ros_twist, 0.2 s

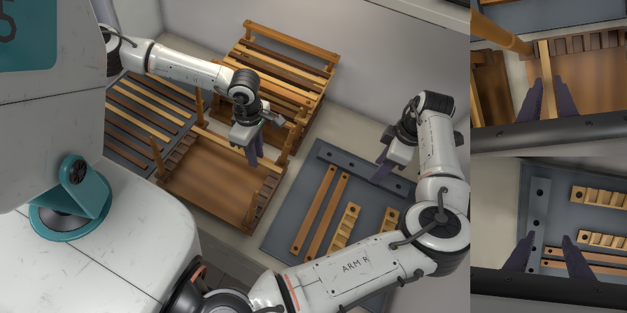R 579 -410 97, 0 0 -100, -100 1 0, 53. L 459 -107 77, 0 -21 -98, -100 0 0, 24. Base. Camera 23 -248 846, 46 22 -86, 48 -88 4

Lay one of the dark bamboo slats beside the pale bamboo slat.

right_twist: {linear: {x: 0.000, y: 0.000, z: 0.000}, angular: {x: 0.00, y: 0.00, z: 0.00}}
right_gripper: {position: 0.053}
left_twist: {linear: {x: -0.007, y: 0.017, z: 0.089}, angular: {x: 0.00, y: 0.00, z: 0.00}}
left_gripper: {position: 0.030}
cmd_vel: {linear: {x: 0.000, y: 0.000}, angular: {z: 0.00}}
